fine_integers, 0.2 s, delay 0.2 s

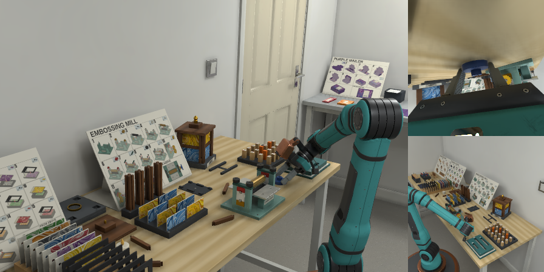R 347 -193 17, 55 55 -62, -70 71 0, 53. Base. Camera -57 1508 756, 38 -87 -31, -91 -41 2
34740,-19316,1697,-8659,21091,4175,5262,0,0,0

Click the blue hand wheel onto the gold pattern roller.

35698,-18910,4240,-9703,22490,2880,4264,0,0,1
